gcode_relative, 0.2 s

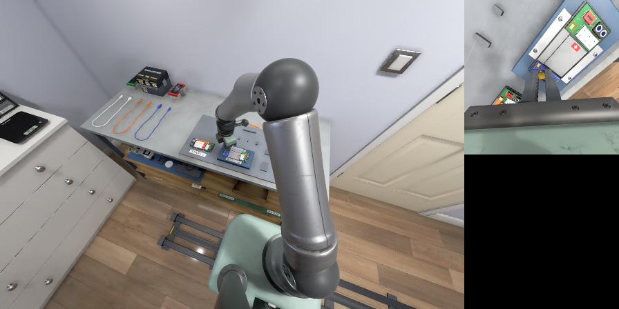R 411 351 59, 0 0 -100, -70 -71 0, 10. Base. Camera -3 174 706, 50 18 -85, 34 -94 0

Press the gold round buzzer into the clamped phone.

G91 G1 X0.0 Y0.2 Z-3.0 A0.0 B0.0 C0.0 S0.0
